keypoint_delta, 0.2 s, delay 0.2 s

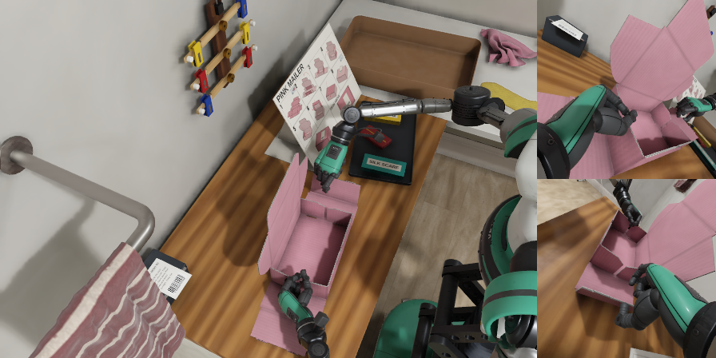R 149 1129 858, -4 100 -7, -52 -9 -85, 23, tips 17 22 104, 16 77 107, 6 44 74, -10 40 66, -21 39 60. L 48 1131 559, 35 25 91, 93 4 -37, 0, tips 30 -48 119, 18 -47 121, 6 -44 72, -9 -41 65, -21 -39 58. Base. Camera 1195, -3 79 62, 100 4 0

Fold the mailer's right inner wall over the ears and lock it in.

R493489491503500500498498493t500497501i500500500m500500500l500500499 L500517501508499496495499501t486517505i497485505m500500499r500500500l500500500 B500500500
